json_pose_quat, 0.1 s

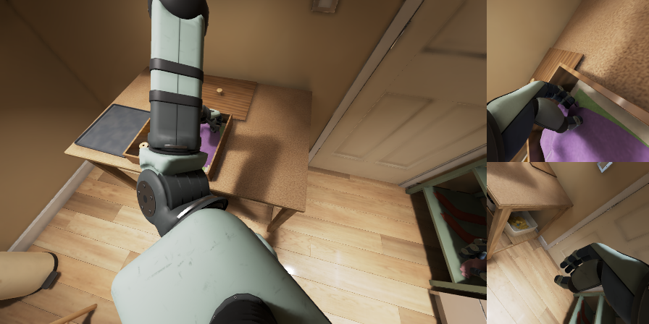R 439 -272 175, 0 1 -100, 72 70 1, 15, tips 13 26 104, 18 53 105, 3 54 105, -11 53 102. L 338 499 21, 0 0 -100, -90 -44 0, 24, tips 12 -21 105, 20 -58 105, 5 -57 105, -8 -34 56. Base. Head 48 60. Camera 97 50 566, 33 38 -86, 75 -67 0
{"right": {"position": [0.439, -0.272, 0.175], "rotation": [0.000, 0.388, 0.922, 0.003], "gripper": 0.015, "thumb": [0.013, 0.026, 0.104], "index": [0.018, 0.053, 0.105], "middle": [0.003, 0.054, 0.105], "ring": [-0.011, 0.053, 0.102]}, "left": {"position": [0.338, 0.499, 0.021], "rotation": [0.001, -0.849, 0.528, 0.000], "gripper": 0.024, "thumb": [0.012, -0.021, 0.105], "index": [0.020, -0.058, 0.105], "middle": [0.005, -0.057, 0.105], "ring": [-0.008, -0.034, 0.056]}, "base": [0.000, 0.000, 0.000], "head": [0.842, 1.042]}

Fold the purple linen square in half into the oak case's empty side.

{"right": {"position": [0.439, -0.271, 0.175], "rotation": [0.001, 0.388, 0.922, 0.003], "thumb": [0.013, 0.025, 0.104], "index": [0.018, 0.052, 0.105], "ring": [-0.011, 0.054, 0.102]}, "left": {"position": [0.338, 0.499, 0.026], "rotation": [0.000, -0.849, 0.528, 0.001], "gripper": 0.025, "thumb": [0.012, -0.020, 0.105], "middle": [0.005, -0.058, 0.105]}}
